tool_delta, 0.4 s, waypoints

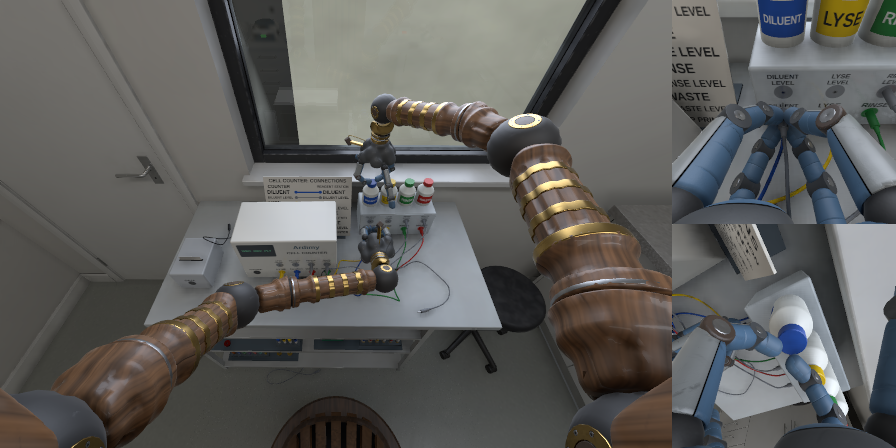R 138 676 764, -2 100 0, 94 1 35, 13, tips 0 -16 163, 143 0 160, 0 16 163, -146 0 157. L 140 829 643, -1 39 92, 71 -65 29, 7, tips 0 13 179, 14 0 179, 0 -14 178, -13 0 179. Base. Head 0 50. Camera 1753, 0 77 64, 100 0 0

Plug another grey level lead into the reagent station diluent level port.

R500500500500500500501t500500500i504500496m500500500r500500500 L504504511493503501493t500488493i485503492m498514492r515500492 B500500500
